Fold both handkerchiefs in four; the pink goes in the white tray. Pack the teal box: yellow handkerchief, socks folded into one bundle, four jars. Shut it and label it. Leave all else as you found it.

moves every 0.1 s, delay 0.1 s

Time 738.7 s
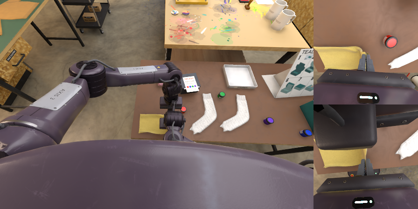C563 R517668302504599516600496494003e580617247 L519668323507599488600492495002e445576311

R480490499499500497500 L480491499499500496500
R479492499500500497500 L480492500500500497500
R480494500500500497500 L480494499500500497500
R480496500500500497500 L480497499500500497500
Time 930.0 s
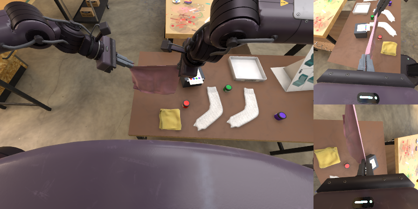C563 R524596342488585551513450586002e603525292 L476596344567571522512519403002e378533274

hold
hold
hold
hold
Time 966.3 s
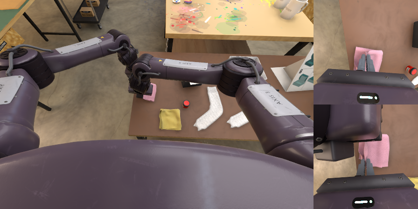C563 R479651346490592537599514493004e558570307 L482652364523597509596479483004e415564308

R498505500500502499500 L498504500
R497506501500502499500e490508497 L498506500500501499500
R497505501500502498500e490510496 L498506500500502499500
R497505500500502498500e490509496 L498506500
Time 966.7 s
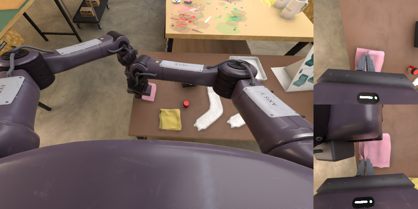C563 R478654346493593537599511490004e554573306 L481654365524597508596478481004e415565308

R498506500501503499500e490508496 L499506500500501499500
R498507500500503499500e489507496 L499506500500502499500
R498508501500502498500 L498507501
R498508501500502498500 L499508501500501499500
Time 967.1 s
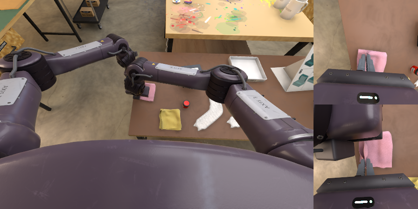C563 R476657347497593537599509486004e550576304 L480658366525597507595477479004e416566308

R499507500500502498513 L500508500500501499513
R500504500e492505497 L500504499
hold
R501499499500500500500 L501499499500500500500
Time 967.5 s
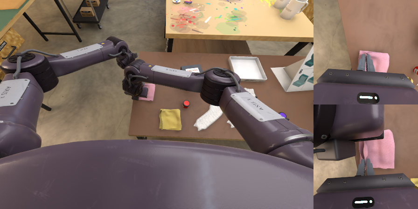C563 R476660348500593537599507485017e547578303 L480660366526596507595476478015e416567308

L501499499
hold
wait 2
R504486495500498502492 L502486496500499501493
R507475493500496503500 L503475495500498502500
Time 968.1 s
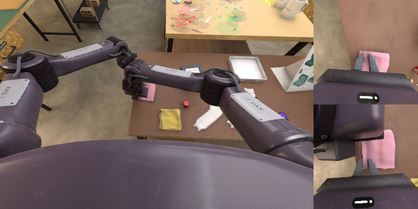C563 R476659347499593537599507485017e549577304 L480659366526596506595476478017e416566308

R503483496500499501500 L500482498500499500500
R497496498500503498510 L495496500500501499510
R496491497500502498505 L493492500500502499512
R499479495501498500515 L495479499500501499515
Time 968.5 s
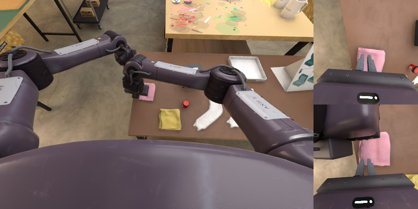C563 R476653346499593536599507485009e548576305 L479653365525596507595477478009e413564308

R503472494501497502500 L498471498
R505474494500497503500 L500473497
R503484496 L500483498
hold
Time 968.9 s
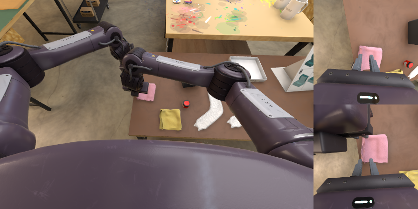C563 R477642344494593537599510489024e553573306 L478643365526596507594476478025e410560307

R499499499
L500500499
hold
hold
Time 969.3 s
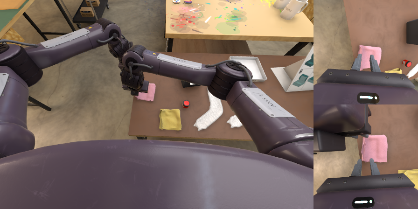C563 R477642344494593537599510489024e553573306 L477642365526596506594476478024e411560307

R502499499
hold
hold
R511499490499495500503e515499501 L500499498500500501500
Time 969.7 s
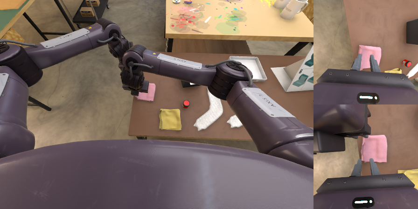C563 R477642344494593537599510489024e553573306 L477642365526596507594476478024e410560307

R522499482497491501505e531500500 L500498497500500502503
R528499479497490501500e537494501 L501498497500500503500
R527500479497490501507e535492500 L501498497500500503504
R526500480496490501500e534492498 L499499496500500503500
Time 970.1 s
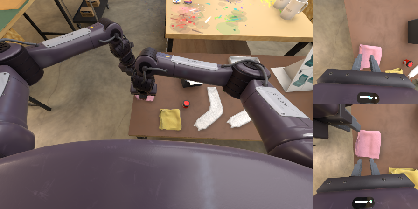C563 R487642336488594532599511503031e567571306 L477642364523597506595479478028e411559308

R525499480496490501503e534489497
R525499480496490501500e533490494 L499499497500500502500e504495503
R526500479496491501500e532496491 L499499496500500503504
R529504479495496499500e528500490 L500502495500500503500
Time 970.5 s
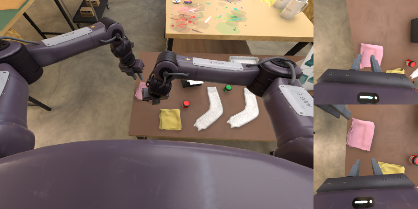C563 R498642328483595524598513517034e583568303 L476642363519598506596482478032e412558308

R533508480495501497503e523496492 L499507493499500504500
R534509480495504497500e522495491 L498508493499500505500
R534509481494504497500e521494491 L498509493500500505503
R535510480494504496500e520496490 L498509493500500504500
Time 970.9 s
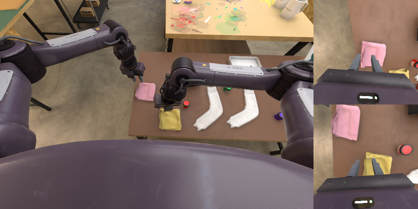C563 R512646319487598517599511513037e593566299 L475646361513599505597489478035e414558309

R535509480495504496503e520498488 L498509492499500504500
R534509480495504496500e519491490 L497509492499499504500
R531509482495504497500e517489491 L498509493499499504500
R519505488497502498500e510494494
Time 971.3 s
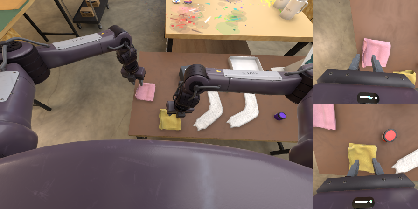C563 R527650311494599510600506506040e601563294 L474650358507600504598494479035e416560310

L499501498
R500499499
hold
hold
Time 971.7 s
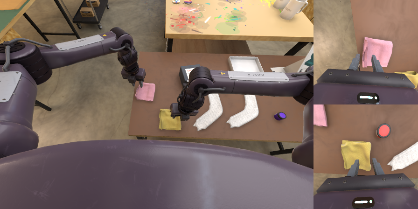C563 R528651310494599509600505506040e602563294 L474651358506600504598495479035e416560310

hold
R500511499499500500500 L501509499500500500503
R499521499498500500500 L501520499
R499521499 L501521499
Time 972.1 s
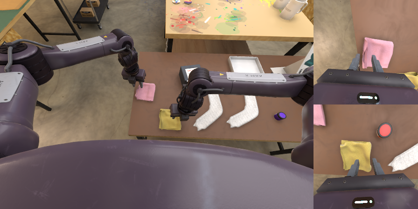C563 R528655310494600507600505506040e601565294 L474655358506600504598495479035e417562310

R500516500 L500516499
R500512500 L500512499501499500500
R500509498500499500500 L500509498
R500506498 L500506499
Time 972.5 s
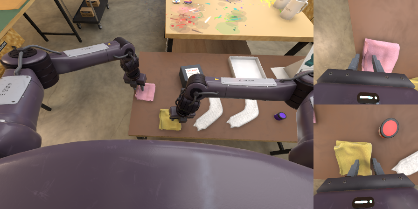C563 R528662310494600507600505506040e601568293 L475661358506600504598495480038e418565310

R500504500 L500504499500499500500
R500503500500499500500 L500503499
R500502499500499500495 L500502499500499500497
hold
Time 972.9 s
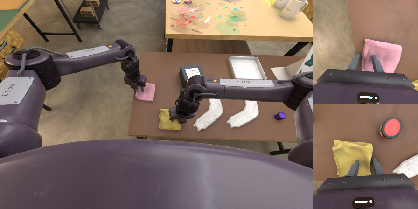C563 R528663310494600507600505507040e601569293 L475663358506600504598495481038e419566310

R500501498500500500491
R500501498500501500500 L500500498500501500500
R499501499500501500494
R500501499500501500500 L499500499500501500491
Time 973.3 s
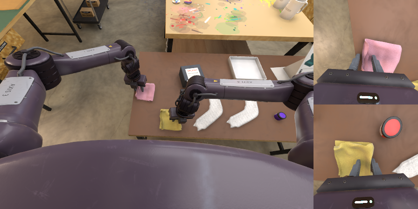C563 R528663310494600507600505507027e600569293 L475663358506600504598495480036e419566310

R501501499500501500496 L499500499500501500488
R501501499500501500500 L499500499500501500500
R501501499500501499495 L500501499500501500495
R501501499500502499500 L500500499500501500500
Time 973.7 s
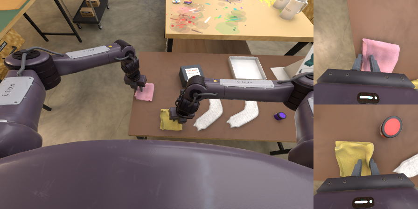C563 R528663310494600507600505505019e600569293 L474663358506600504598495479020e419566310

R501501499500501500496 L500500499500501500495
R501501499500501500500 L500501499500501500500
R501501499500501499495 L500501499500501500496
R501501499500501499500 L500501499500501501500
